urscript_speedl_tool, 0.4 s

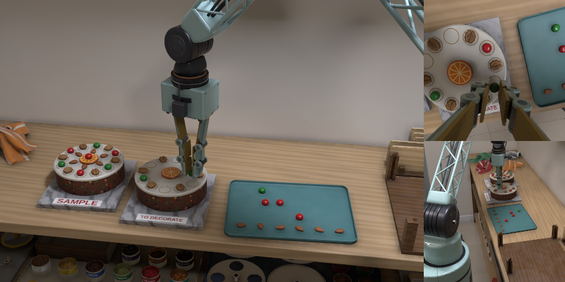R -52 757 1240, 0 100 0, 88 0 -47, 17. Camera 883, 0 48 88, 100 0 0

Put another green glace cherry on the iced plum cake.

speedl(in_tool([-0.001, 0.000, 0.050, 0.00, 0.00, 0.00]), a=5)
rq_move(235)
